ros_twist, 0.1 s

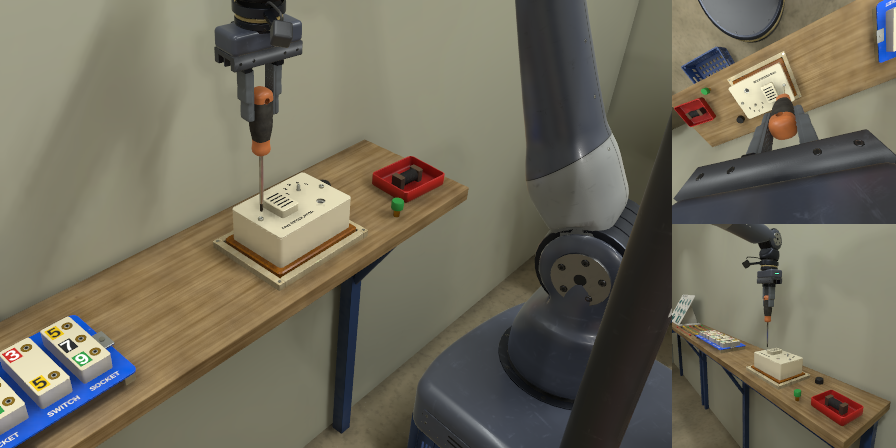R 525 139 265, 1 1 -100, -1 100 1, 31. Base. Camera -242 671 720, 61 -55 -57, -64 -76 4

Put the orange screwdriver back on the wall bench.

twist: {linear: {x: -0.009, y: 0.044, z: 0.041}, angular: {x: -0.02, y: 0.09, z: -0.26}}
gripper: {position: 0.022}
cmd_vel: {linear: {x: 0.000, y: 0.000}, angular: {z: 0.00}}
